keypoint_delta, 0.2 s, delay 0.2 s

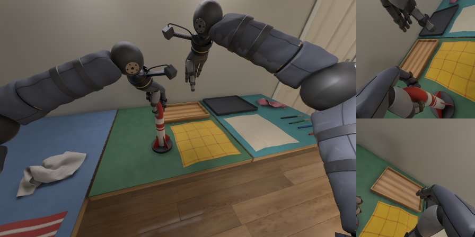R 51 147 494, 0 100 0, -9 0 100, 96, tips 15 -12 123, 21 106 124, 4 106 125, -13 107 122, -28 104 102. L -75 230 411, 0 100 0, -29 0 -96, 27, tips 15 -25 124, 24 -66 125, 7 -68 125, -10 -43 56, -22 -42 50. Base. Head -5 33. Camera 1225, 0 54 84, 100 0 0

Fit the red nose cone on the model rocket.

R500500500 L500509499504501515495501487t502479494i499510497m499512496r500501501l500500500 B500500500 E500499
